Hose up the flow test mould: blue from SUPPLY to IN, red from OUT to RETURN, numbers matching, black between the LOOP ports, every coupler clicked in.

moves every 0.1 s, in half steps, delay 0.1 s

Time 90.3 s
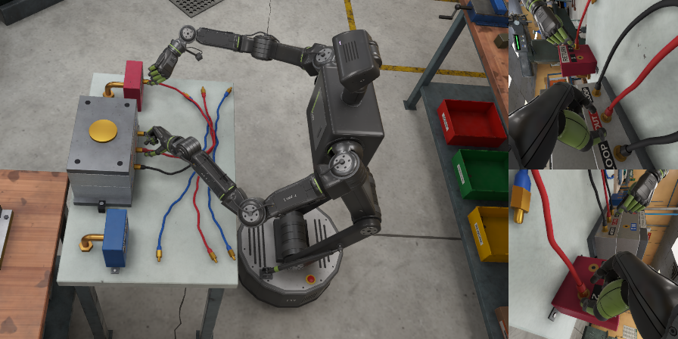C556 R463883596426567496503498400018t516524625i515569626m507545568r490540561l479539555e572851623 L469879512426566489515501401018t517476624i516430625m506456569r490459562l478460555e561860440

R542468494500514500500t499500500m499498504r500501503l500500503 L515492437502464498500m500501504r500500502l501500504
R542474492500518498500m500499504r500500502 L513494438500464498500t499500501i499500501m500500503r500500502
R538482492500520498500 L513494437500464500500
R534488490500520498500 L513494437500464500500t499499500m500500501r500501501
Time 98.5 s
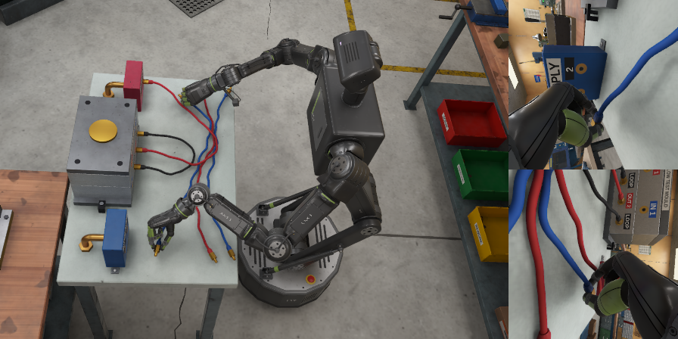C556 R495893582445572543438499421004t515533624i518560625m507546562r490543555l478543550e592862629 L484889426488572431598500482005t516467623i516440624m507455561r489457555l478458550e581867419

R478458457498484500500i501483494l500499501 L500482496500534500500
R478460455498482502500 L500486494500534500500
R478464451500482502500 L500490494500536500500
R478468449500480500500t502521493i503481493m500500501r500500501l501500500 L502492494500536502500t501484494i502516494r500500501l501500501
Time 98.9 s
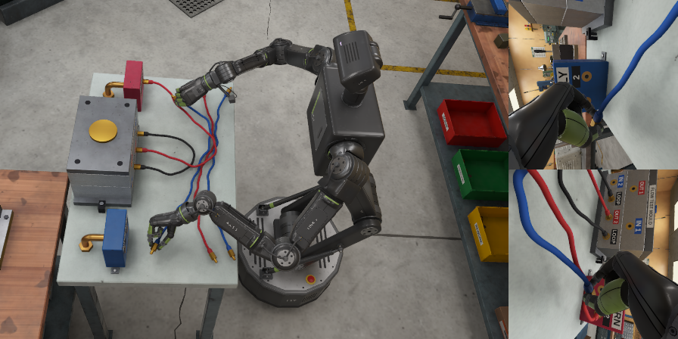C556 R489885572440571535449499414005t515533624i516560625m507546562r490543555l477542551e584861625 L482886425470571437590500457005t516467623i516440624m507455562r489457555l478458550e586864410

R478472447500478500500t502519494i503483494 L502494492502536502500
R478476449498480500500t502521493i503482493 L502496492502536500500
R478482447498478500500t502525490i504478491 L502496494500536500500
R478484445500478502500t503528488i505475489 L502494494500534500500t501485495i503514495
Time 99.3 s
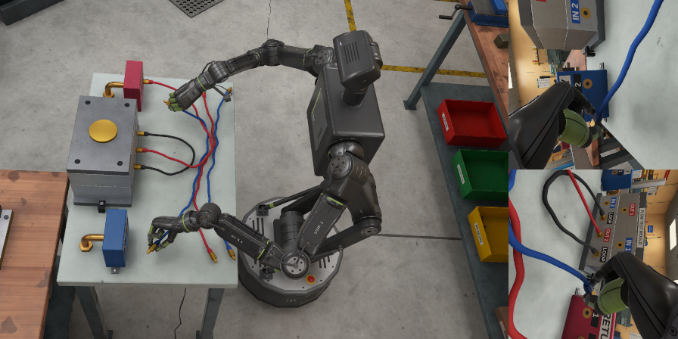C556 R484880560435572525462499407004t515533624i516560625m507545562r490543556l478542551e576859621 L482885424454571447575500434005t516467623i516440624m507455562r490457556l478458551e591858402

R480484445500478502500t504532486i506471486 L502494494500534500500
R480482447500478500500t503530487i505472487 L502494494502536500500
R478482447498478500500t503531486i505471486 L502494494502536500500
R478484445498478500500t504535483i506469483 L502494492500536500500t501482494i502518493
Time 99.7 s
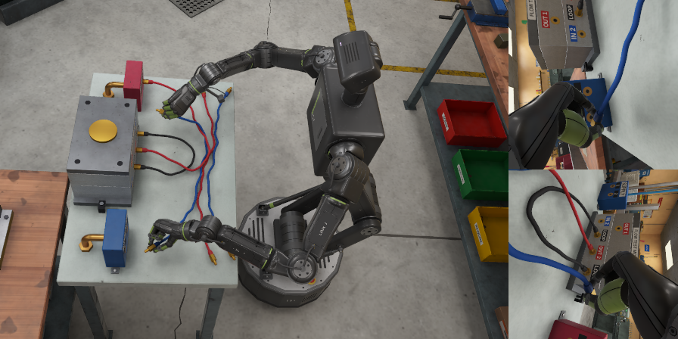C556 R479876547431571514479499402004t515533624i516559625m507545562r490543556l478542551e568857614 L481884423441571462555501417005t516467623i517440625m507455563r490457556l478458551e593851396

R478484447500478500500t505538481i506466481 L502494492500536500500t501483494i502517493
R478486449500480500500t505535483i505468483 L500496494500534500500t500486496i501514495
R478488451500482502500t505536482 L496498494500534500500
R478492455500484502500t505538480i507466481 L486504495500536500500t500485495
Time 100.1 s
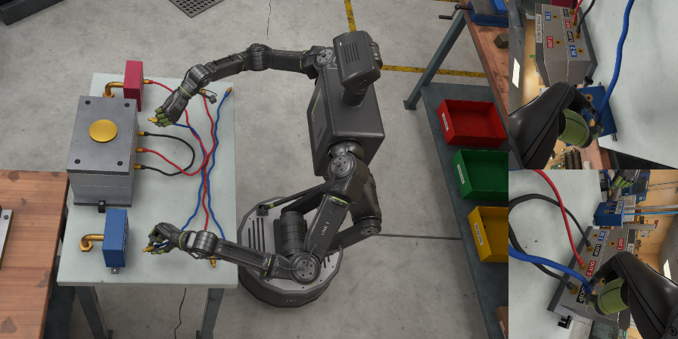C556 R474874535430571503494499400004t515534624i516559625m507546563r490543556l478542551e560854606 L481884422433571478532501405005t516467624i516440624m507455563r490457556l478458551e592848396

R482494463498488500500t505535483i506469484 L474508495500534500500
R483496471498492500500t504531486i505472487r500500499 L466516497500530500500
R487496479500494500500t504530487i505473488 L466516499500524500500
R493498486500496500500t502522491i503481492m500500499 L472512501498516500500
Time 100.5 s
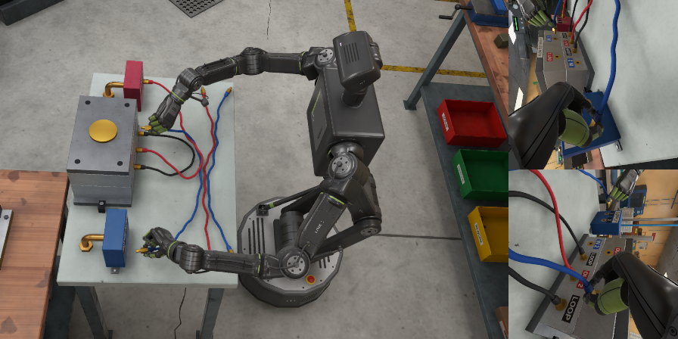C556 R469873527429571497503498400004t515534624i516559625m507546563r490543556l478542551e556853600 L474886421429571495509502400005t516467624i516440625m507455563r490457556l478458551e581850404

R498496492500496500500t502518494i502484494 L484506499498510500500
R502496496i503484494
Rm499500500
R502498502
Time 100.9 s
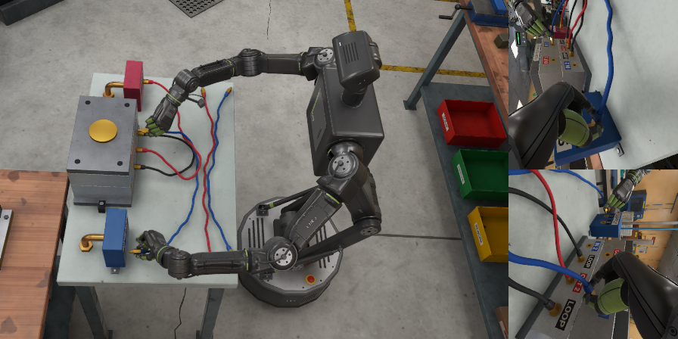C556 R468873525430571496505499400005t515533625i516560625m507546562r490543555l478542551e555852599 L471888421429570499502501400005t516467624i516440625m507455563r490457556l478458551e577850407

hold
hold
hold
L502496504
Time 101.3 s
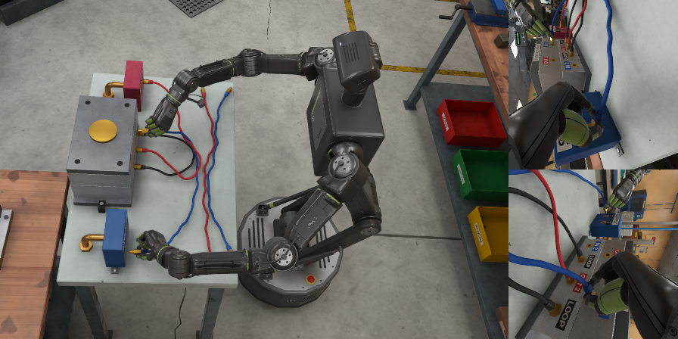C556 R468873525430571496505499400005t515533625i516560625m506546562r490543555l478542551e555852599 L471888421429571499502501400005t516467624i516440625m507455563r490457556l478458551e577850407

R504494504 L502494506
L502494506
Rt503520493m500500501
hold
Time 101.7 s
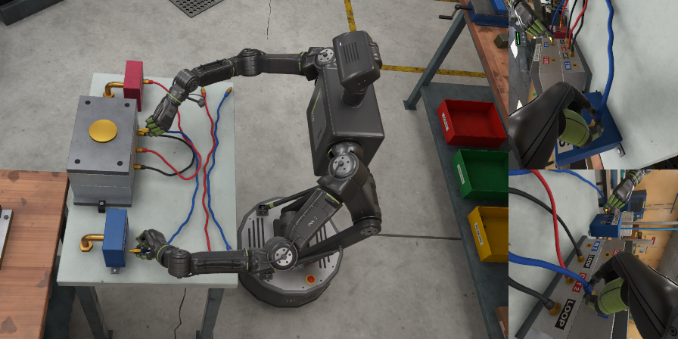C556 R468873525430571496505499400005t515533625i516560625m506546562r490543555l478542551e555852599 L470888422429571499502501400005t516467624i516440625m507455563r490457556l478458551e577850407

hold
R502498502 L498496506
R500498502 L494494508
R498498502 L494494508t499486495
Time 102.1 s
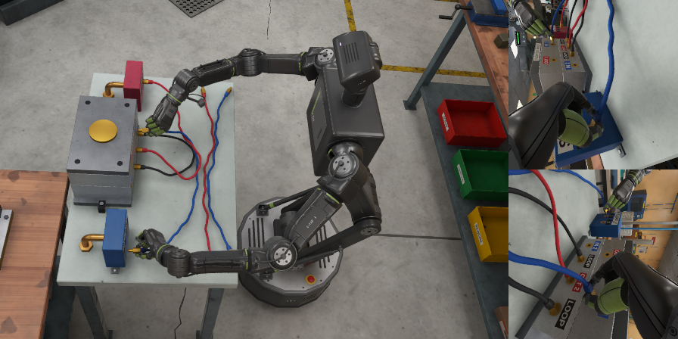C556 R468873525430571496505499400005t516533625i516560625m506545563r490543555l478542551e555852599 L469887422429570499502501400005t516467624i516440625m507455563r490457556l478458551e576850407

R496498502 L494496504
R496498500 L492498502
R496498500 L492496502
R494498502 L494496502
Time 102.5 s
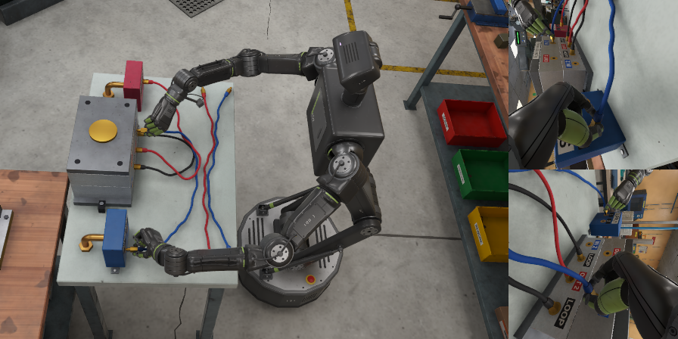C556 R466873525430571496505499400005t516533625i516560625m506545563r490543555l478542551e554852598 L467887422429571499502501400005t516467624i516440625m507455563r490457556l478458551e573849409

R494496502 L496496502
R496496502 L496496504
R498498502 L496496504t498484495i503517494
R498498502 Lt499480493i504520492
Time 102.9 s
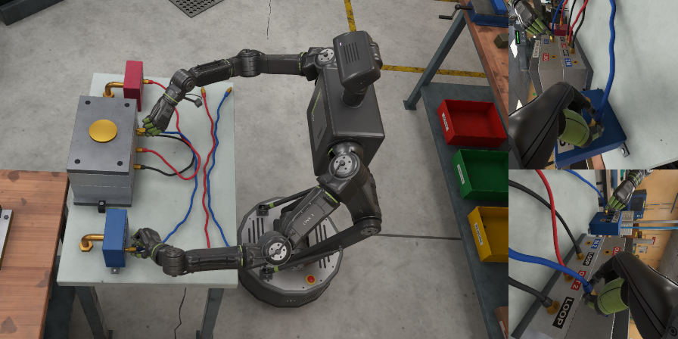C556 R465873525430571496505499400005t516533625i516559625m506545563r490543555l478542551e554852597 L466887422429571499502501400004t517467624i516440625m507455563r490457556l478458551e572849411

Rt502522492i502483493 Lt499477490i505524489
Rt502525490i503479491 Lt499473488i504527487
Rt503529487i505476489 Lt500470486i505530485
Rt504534484i506471486 Lt501467484i507533482
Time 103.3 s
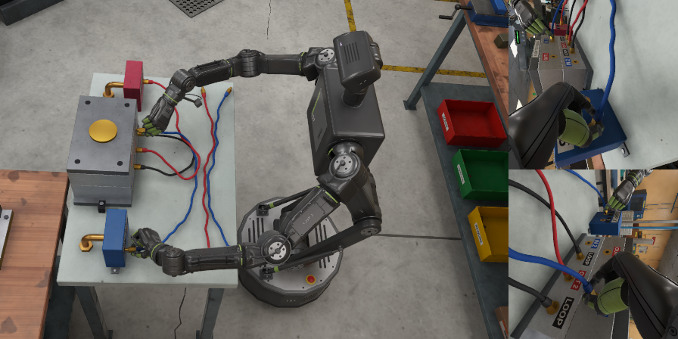C556 R465873525430571496505499400004t517533624i516559625m506545563r490543555l478542551e553851596 L466887422429571499503501400003t517466623i516441625m507455563r490457556l478458551e572848411

R498498502t504537481i507468483 L498494502t500467484
R496496502t504538480i507466481 L496494502
L494494502
R494498504t503537481
